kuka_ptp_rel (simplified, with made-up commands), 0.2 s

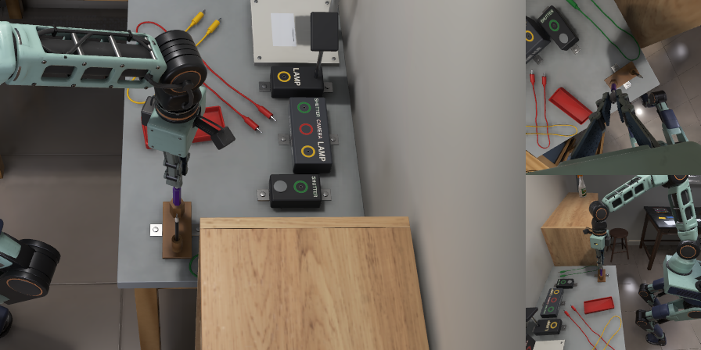R joints 18 27 49 99 -22 64 -141, 478 161 143, 0 0 -100, -2 -100 0, 13. Torso joints 240. Camera 719 -549 1356, -7 52 -85, 96 27 8

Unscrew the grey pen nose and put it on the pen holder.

PTP_REL {A1 0.39, A2 -0.77, A3 0.47, A4 -0.80, A5 0.69, A6 1.32, A7 -0.52}
GRIP(0.0)
